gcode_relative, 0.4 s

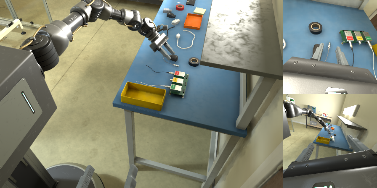R 460 -61 1150, -5 100 -7, 90 8 43, 110. L 458 756 861, 77 -21 -60, -26 -97 0, 40. Camera 590 -243 1654, -19 64 -75, 96 29 0

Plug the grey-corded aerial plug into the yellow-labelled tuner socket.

T2 G91 G1 X4.6 Y-2.1 Z-6.3 A0.0 B0.0 C2.9 S18.2
